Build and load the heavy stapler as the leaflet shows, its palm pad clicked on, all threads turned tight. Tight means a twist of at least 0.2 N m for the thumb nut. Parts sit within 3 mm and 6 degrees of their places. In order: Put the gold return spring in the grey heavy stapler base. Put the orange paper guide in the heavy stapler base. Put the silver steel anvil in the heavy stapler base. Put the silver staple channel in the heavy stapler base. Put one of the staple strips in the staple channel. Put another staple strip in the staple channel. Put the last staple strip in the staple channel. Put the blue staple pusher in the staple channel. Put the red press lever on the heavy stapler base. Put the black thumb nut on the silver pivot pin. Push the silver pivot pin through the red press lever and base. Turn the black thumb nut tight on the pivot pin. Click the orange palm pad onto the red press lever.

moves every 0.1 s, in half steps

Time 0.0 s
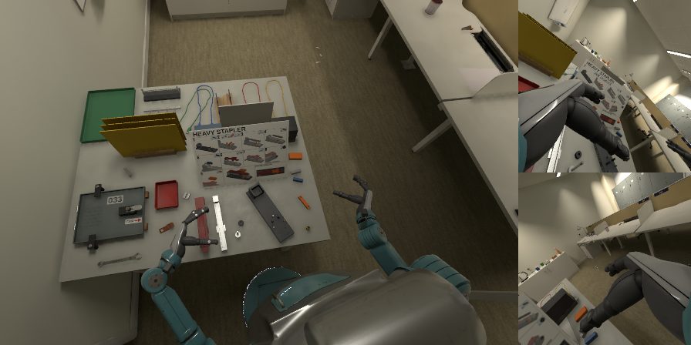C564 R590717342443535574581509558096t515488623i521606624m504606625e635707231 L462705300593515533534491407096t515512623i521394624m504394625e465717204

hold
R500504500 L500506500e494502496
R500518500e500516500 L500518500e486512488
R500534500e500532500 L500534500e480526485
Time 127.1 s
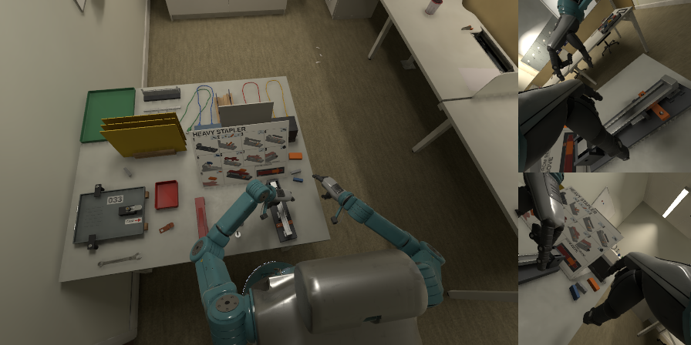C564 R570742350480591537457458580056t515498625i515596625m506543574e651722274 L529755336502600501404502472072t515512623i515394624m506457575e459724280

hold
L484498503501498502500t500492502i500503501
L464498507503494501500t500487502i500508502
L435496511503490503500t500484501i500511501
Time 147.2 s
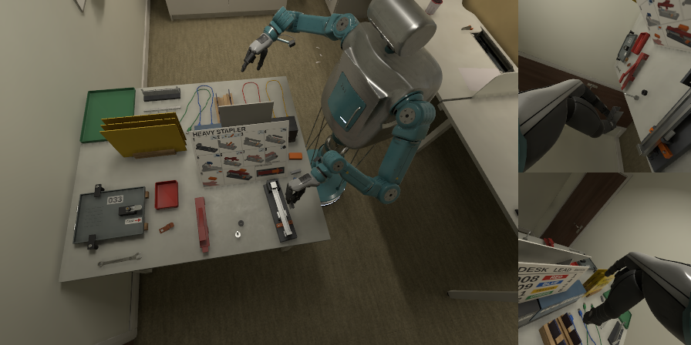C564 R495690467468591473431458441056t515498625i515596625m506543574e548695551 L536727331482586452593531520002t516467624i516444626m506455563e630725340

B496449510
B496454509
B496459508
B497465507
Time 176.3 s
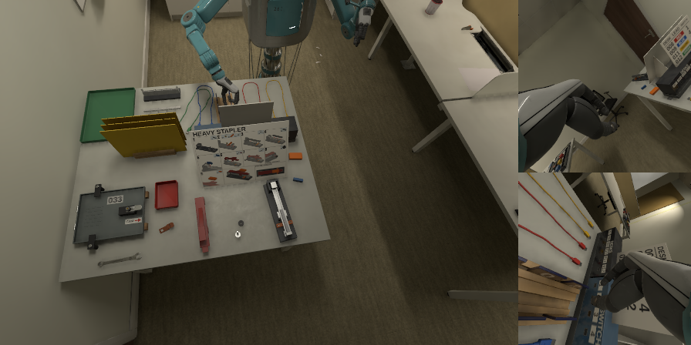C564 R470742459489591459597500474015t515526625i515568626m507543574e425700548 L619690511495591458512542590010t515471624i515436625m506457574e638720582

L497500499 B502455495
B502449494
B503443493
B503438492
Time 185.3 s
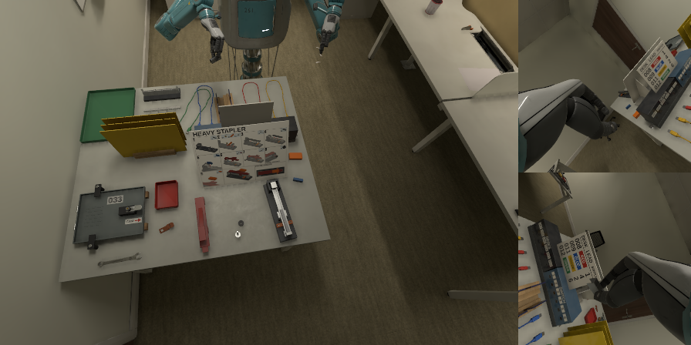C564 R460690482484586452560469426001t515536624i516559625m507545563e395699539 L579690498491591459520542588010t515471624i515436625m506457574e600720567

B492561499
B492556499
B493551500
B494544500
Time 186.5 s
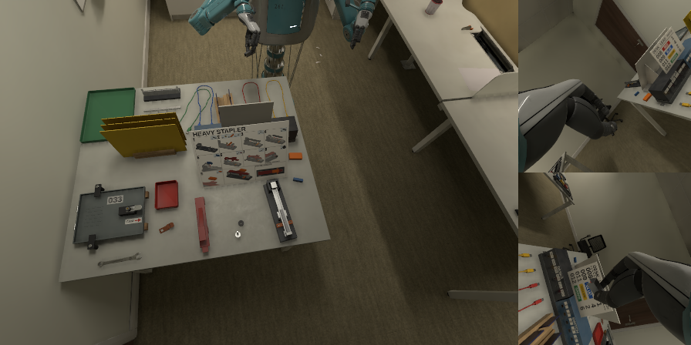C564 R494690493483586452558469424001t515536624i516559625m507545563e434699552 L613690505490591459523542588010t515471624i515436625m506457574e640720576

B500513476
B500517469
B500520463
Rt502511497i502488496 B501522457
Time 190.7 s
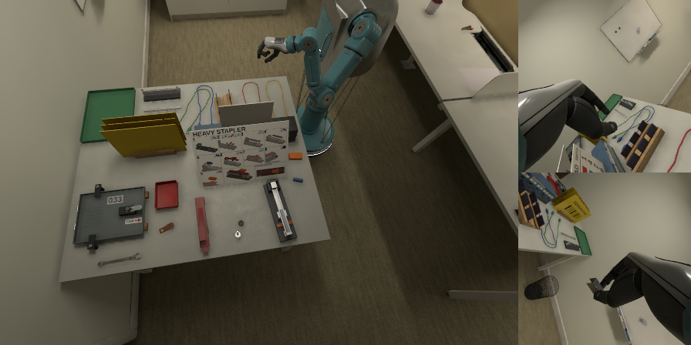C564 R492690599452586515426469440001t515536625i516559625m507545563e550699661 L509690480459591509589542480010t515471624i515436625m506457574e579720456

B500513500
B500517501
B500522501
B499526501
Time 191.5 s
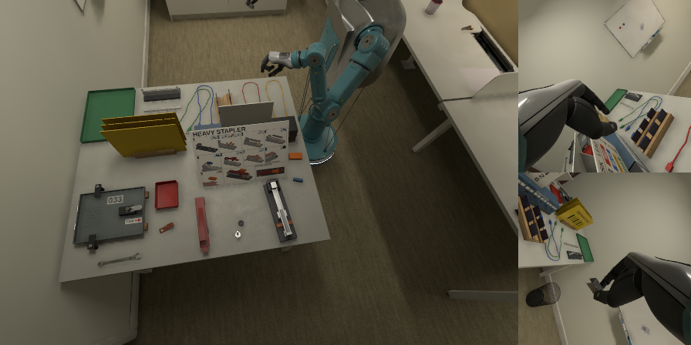C564 R495690578451586515426469440001t515536625i516559625m507545563e553699638 L513690459459591509589542481010t515471624i515436625m506457574e583720433

B499546501
B499550501
B499554501
B499557501
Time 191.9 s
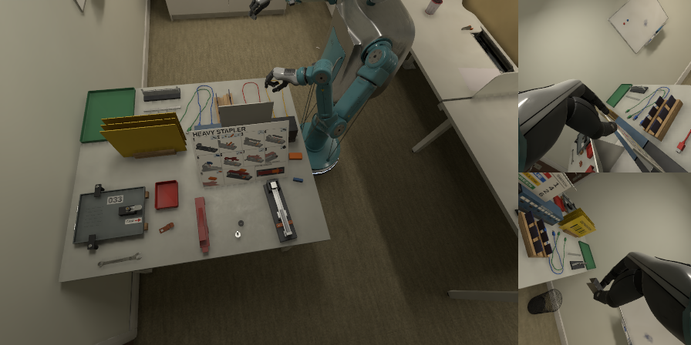C564 R498690557451586515427469440001t515536625i516559625m507545563e556699616 L516690438459591509589542481010t515471624i515436625m506457574e587720411

B499559502
B500561502
B500564502
B499566502
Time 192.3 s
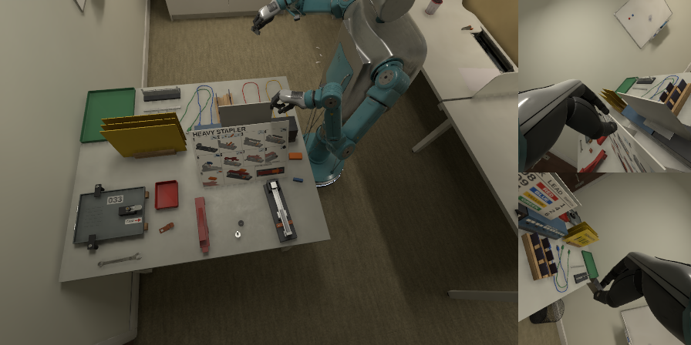C564 R503690526451586515427469439001t515536625i516559625m507545563e560699588 L521690407459591508589542482010t515471624i515436625m506457574e592720384

B499568502
B499570501
B499571501
B499572502
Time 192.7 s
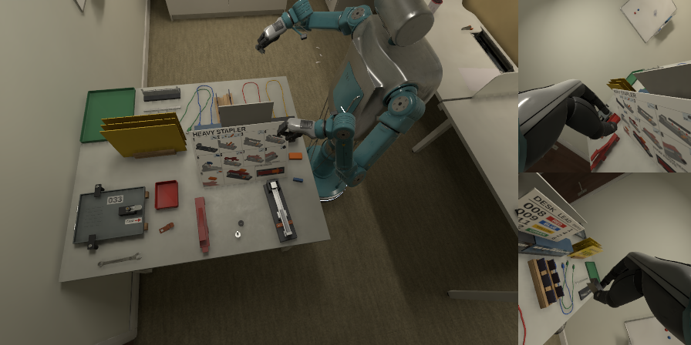C564 R507690498451586514427469439001t515536625i516559625m507545563e565699557 L526690379459591508589542482010t515471624i515436625m506457574e598720352

B499572502
B499572502
B499572502
B499572502
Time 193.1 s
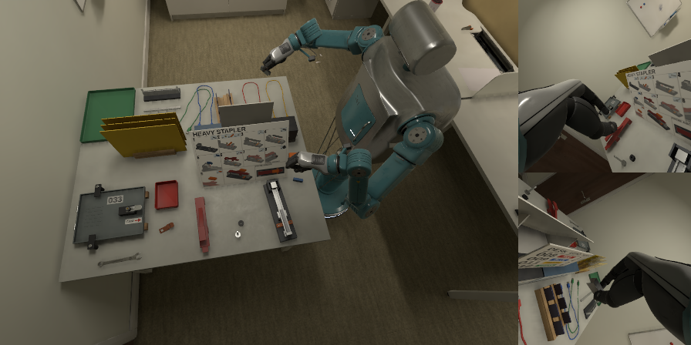C564 R513690461451586514428469438001t515536625i516559625m507545563e569699524 L533690342459591508589542483010t515471624i515436625m506457574e604720320

B499572502
B499571502
B499569502
B499568502
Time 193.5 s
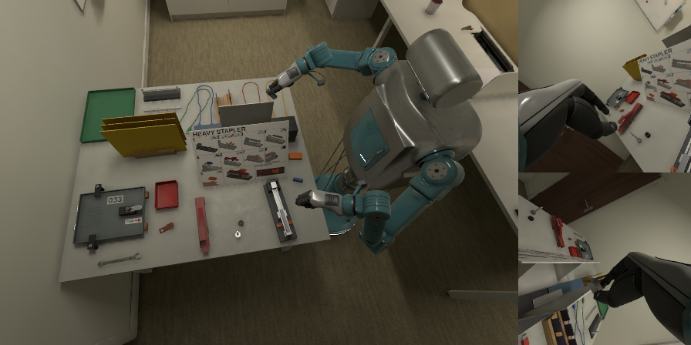C564 R518690428451586514428469438001t515536625i516559625m507545563e574699492 L539690310459591508589542483010t515471624i515436625m506457574e610720288

B499566502
B499564502
B500562501
B500559501
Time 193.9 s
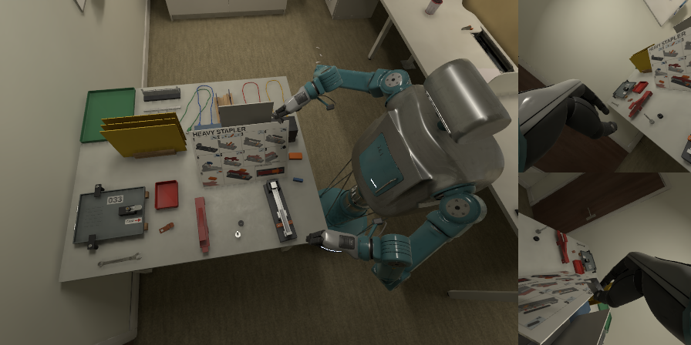C564 R524690399451586514428469438001t515536625i516559625m507545563e579699463 L545690281459591507589542484010t515471624i515436625m506457574e616720260

B499556502
B499553502
B499549501
B499546501
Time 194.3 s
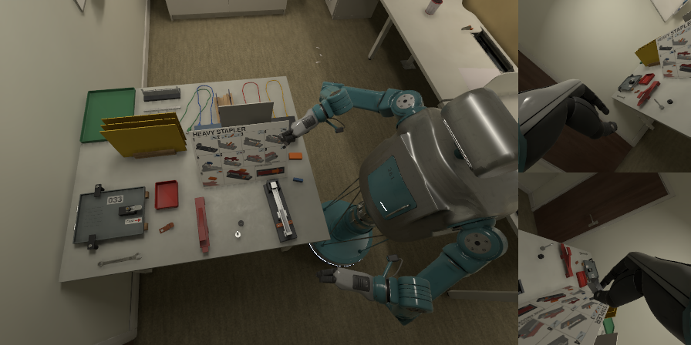C564 R527690377451586513429469437001t515536625i516559625m507545563e583699439 L549690259458591507589542484010t515471624i515436625m506457574e621720236

B500542501
B500538501
B500534501
B500530501
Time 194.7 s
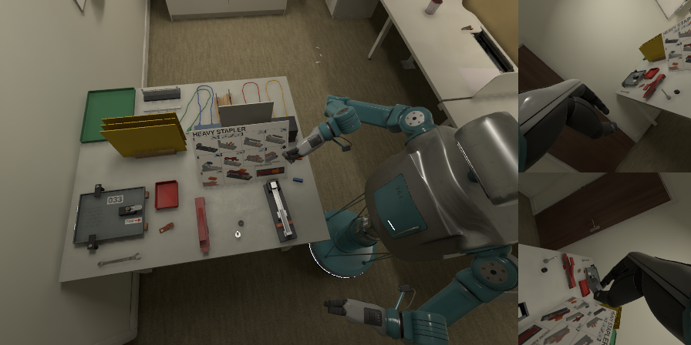C564 R531690357451586513429469437001t515536625i516559625m507545563e586699422 L553690239459591507589542484010t515471624i515436625m506457574e625720218

B499526501
B499522500
Rt500511496 B500517500
B500512500
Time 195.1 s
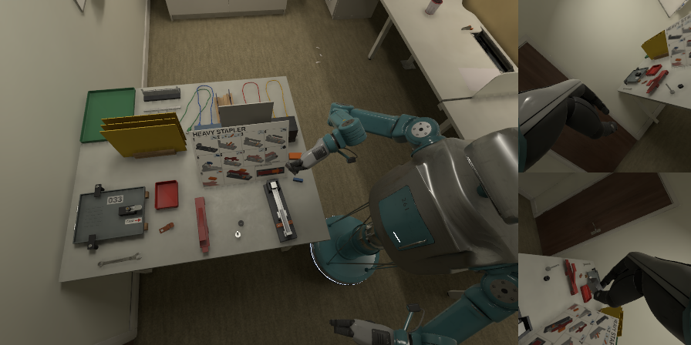C564 R533690347451586513429469437001t515536625i516559625m507545563e588699412 L556690229458591507589542485010t515471624i515436625m506457574e627720208

B500507500
hold
B499504492
B498511478
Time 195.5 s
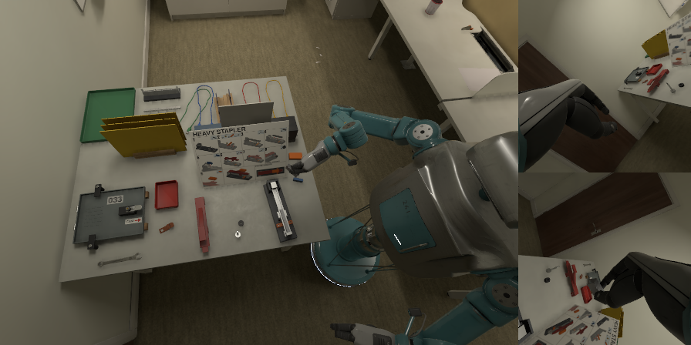C564 R534690346451586513428469438001t514536624i516559625m507545563e589699410 L555690228459591507589542484010t515471624i515436625m506457574e626720207

B497520462
B496527449
B495532439
B495535434
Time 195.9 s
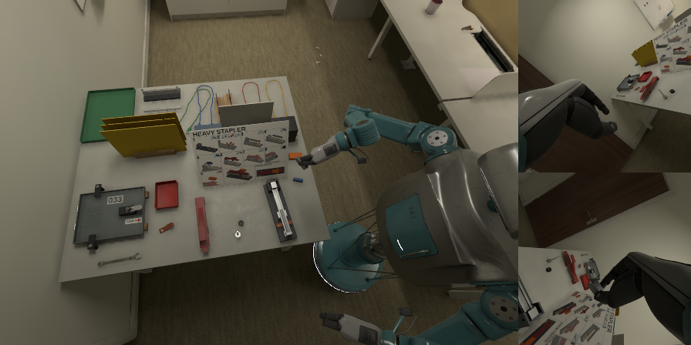C564 R544690354453586521420469449001t514536624i516559625m507545563e609699410 L548690234460591513586542471010t515471624i515436625m506457574e615720203

B495535432
B495533435
B496530442
B497525451
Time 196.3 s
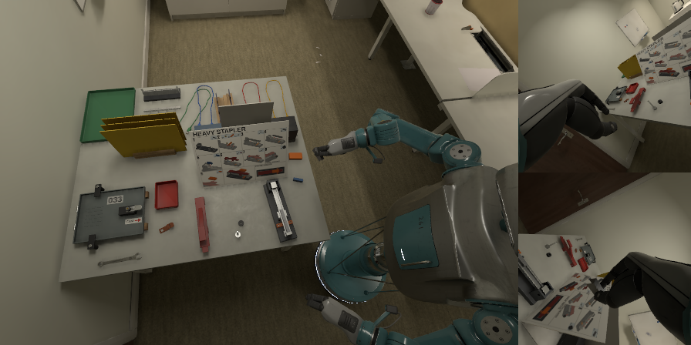C564 R560690363458586529411469466001t514536624i516559625m507545563e634699404 L539690245464591521578542454010t515471624i515436625m506457574e599720200

B497518464
Rt502511497 B498510480
hold
hold
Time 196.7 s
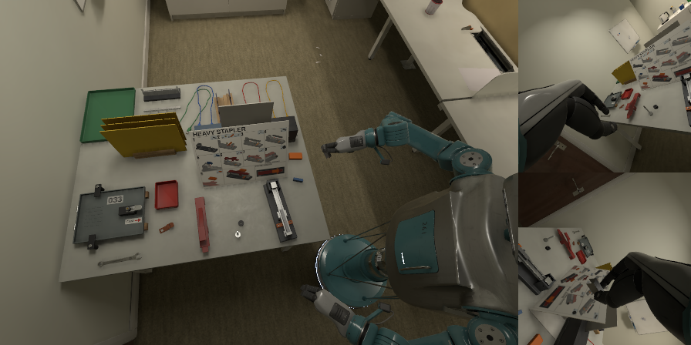C564 R566690365461586533409469473001t515536624i516559625m507545563e643699401 L537690249465591524575542448010t515471624i515436625m506457574e592720200

hold
hold
hold
R493512494
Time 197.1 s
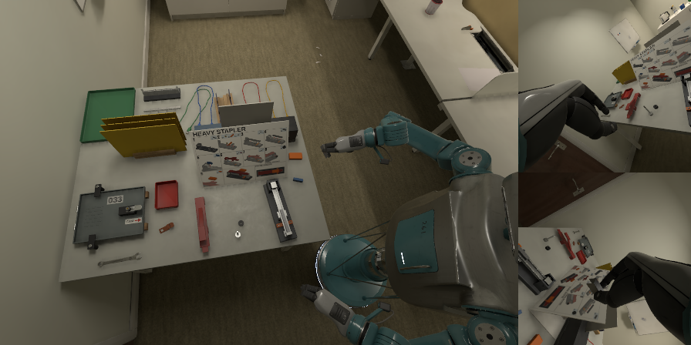C564 R566690365461586532409469472001t515536624i516559625m507545563e642699401 L537690249465591524575542449010t515471624i515436625m506457574e593720200

R484528489
R473548479
R463564470500502500500
R456578464
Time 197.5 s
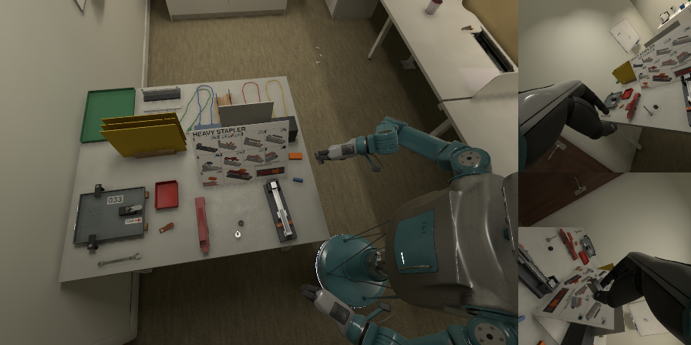C564 R560699361461586533409469473001t515536624i516559625m507545563e641705397 L537690249465591524575542449010t515471624i515436625m506457574e593720200

R453584462
R453584462
R453584462501502502500
R453586462
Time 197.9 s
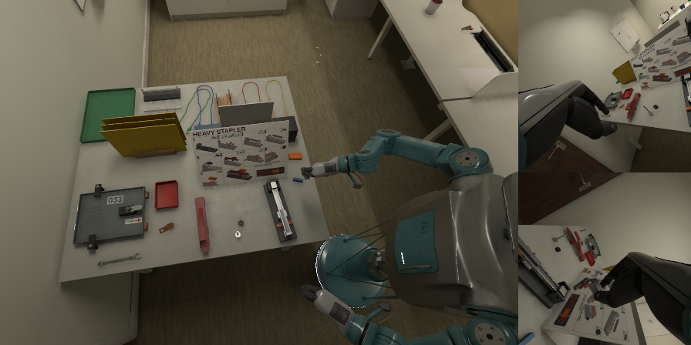C564 R550717353462586533408469474001t515536624i516559625m507545563e638714388 L537690249465591524575542449010t515471624i515436625m506457574e593720200

R453586462
R451586462500500500500
R451584462500502500500
R453584462
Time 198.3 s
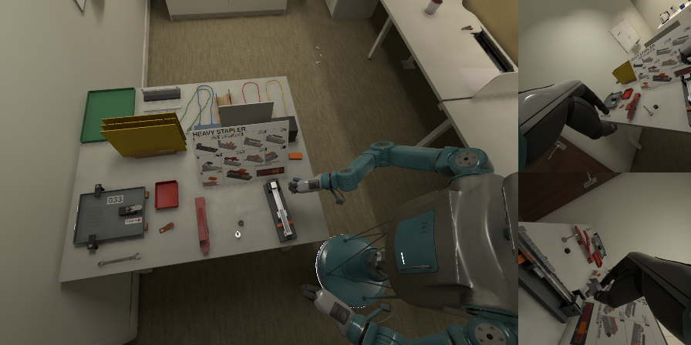C564 R541734346462586534408469475001t515536624i516559625m507545563e635721378 L537690249465591524575542449010t515471624i515436625m506457574e593720200

R456582463
R463574470e485512461
R473562479
R484540489
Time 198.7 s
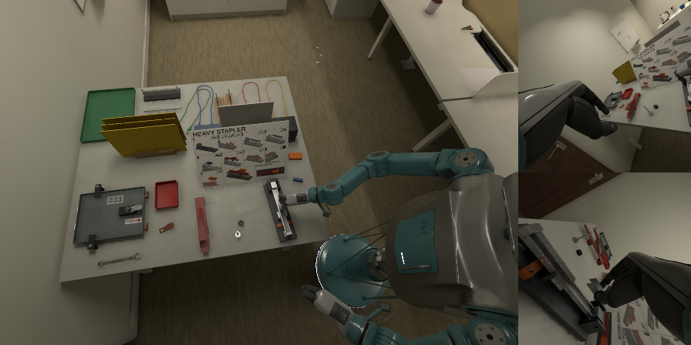C564 R531752338462586534408469475001t515536624i516559625m507545563e632725369 L537690249465591524575542449010t515471624i515436625m506457574e593720200

R494524496
R497510499
hold
R501500502500502500500
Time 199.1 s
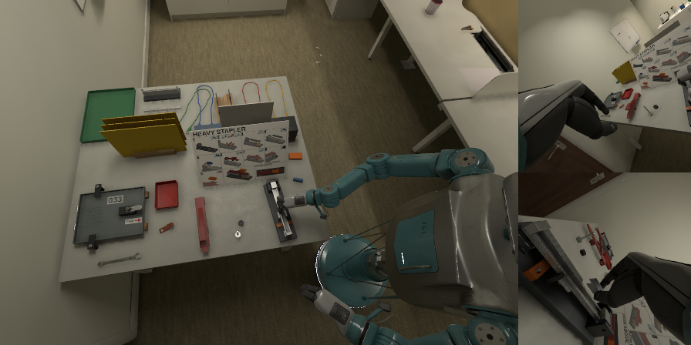C564 R530755338462586534408469475001t515536624i516559625m507545563e632725367 L537690249465591524575542449010t515471624i515436625m506457574e593720200

hold
hold
hold
R499502503
R497506503
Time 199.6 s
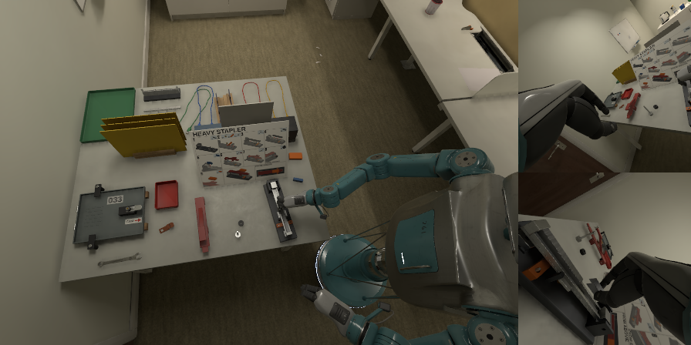C564 R530755338462586534408469476001t515536624i516559625m507545563e632726367 L537690249465591524575542449010t515471624i515436625m506457574e593720200

R497508503
R498510501
R500510500
R500510500
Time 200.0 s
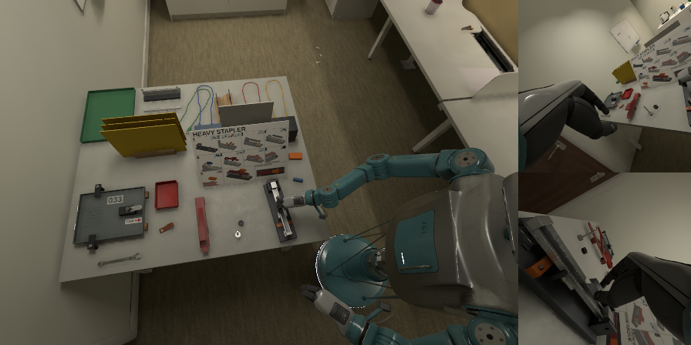C564 R530758338462586534408469476001t515536624i516559625m507545563e633726367 L537690249465591524575542449010t515471624i515436625m506457574e593720200

R500510500
R500510500t503512496
R503510501
R504508500
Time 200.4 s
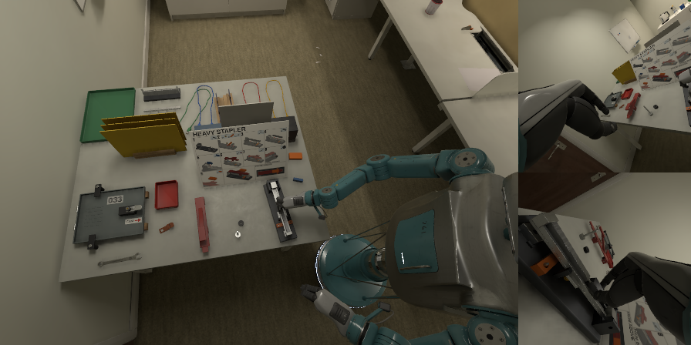C564 R530760339462586534408469476001t516536624i516559625m507545563e633726366 L537690249465591524575542449010t515471624i515436625m506457574e593720200

R503504501502500495500
R500500500504500485500
R496500500507500475500
R492500497508500468500
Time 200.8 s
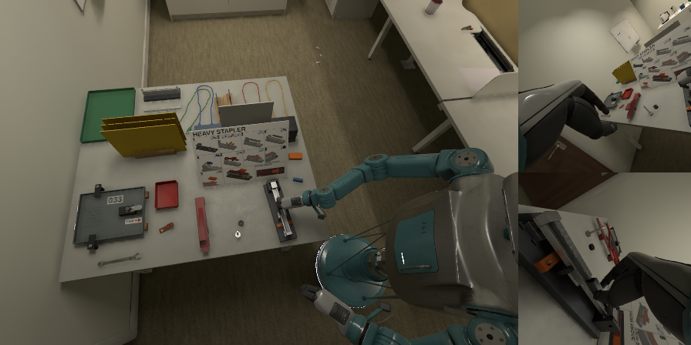C564 R530760339473589538405482475001t516536624i516559625m507545563e630724365 L537690249465591524575542449010t515471624i515436625m506457574e593720200

R490502498507500466500t501511497
R492502497507500471500
R496502495505500482500
R497504493
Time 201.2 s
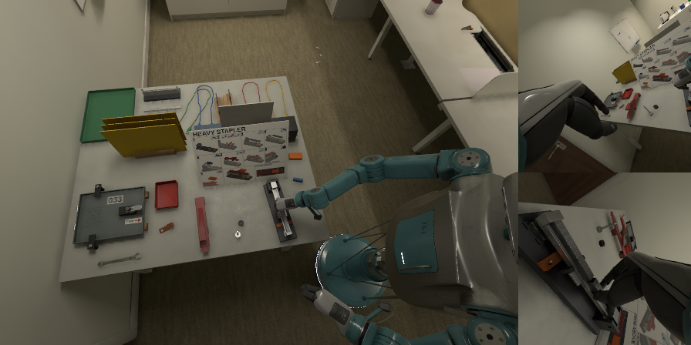C564 R530761338489590542403500475001t516536625i516559625m507545563e621719361 L536690249465591524575542449010t515471624i515436625m506457574e593720200

R499504494
R500504496
hold
R500502500
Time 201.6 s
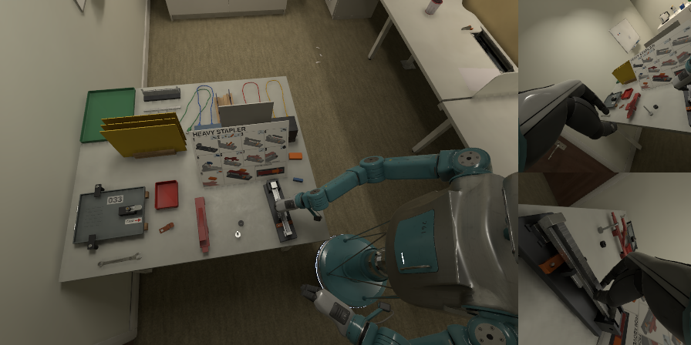C564 R529761337489590542403500475001t516536625i516559625m507545563e621719360 L537690249465591524575542449010t515471624i515436625m506457574e593720200

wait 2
Rt500506498i501494498
Rt500499500i500499500
Ri500501500
Rt501499500i500502500
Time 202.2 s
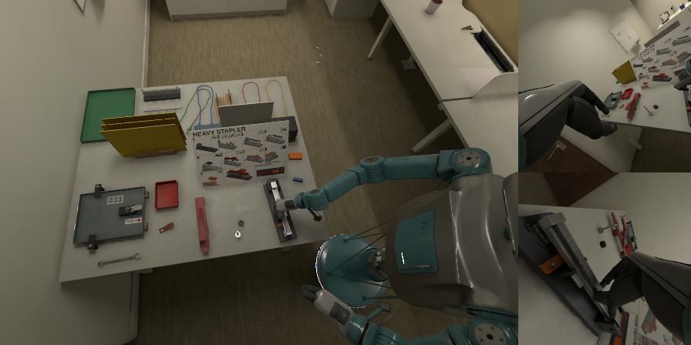C564 R529761337489590542403500475003t516534625i516560626m507545563e621719360 L537690249465591524575542449010t515471624i515436625m506457574e593720200

Rt501498500i500502500
Rt500497500i499503500
Rt500493500i499506500m500499504
hold
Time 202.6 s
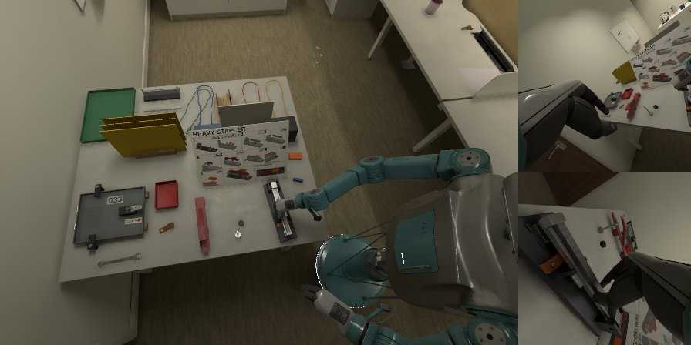C564 R529762337489590542403500475008t516531625i515563626m507544564e621719360 L537690249465591524575542449010t515471624i515436625m506457574e593720200

Ri500502500m499499508
Rt499500500
Rm500501504
Ri500499500m500500502
